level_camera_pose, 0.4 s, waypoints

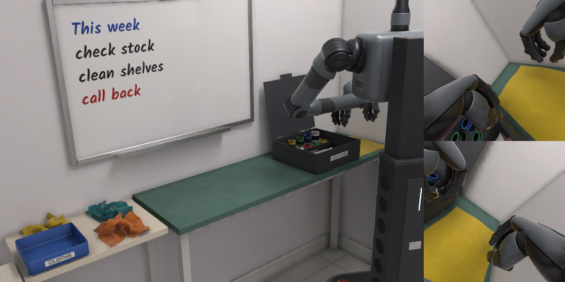R 787 589 2096, 2 100 4, -47 -2 88, 12, tips 17 34 122, 25 62 124, 6 64 124, -14 64 121. L 625 587 2032, 1 100 3, 21 3 -98, 13, tips 17 -32 123, 25 -62 124, 6 -63 124, -14 -64 121. Base. Camera 740, -1 30 95, 100 5 0
R697647774502600504453498588012t500500500i500500500m500500500r500500500 L656647758501600503521503402013t500500500i500500500m500500500r500500500 B500500500

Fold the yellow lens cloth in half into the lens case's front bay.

R697651784506600505443499582017t500495501i500503500r500501500 L659650764501600503531502405018t500503501i500498500m500499501
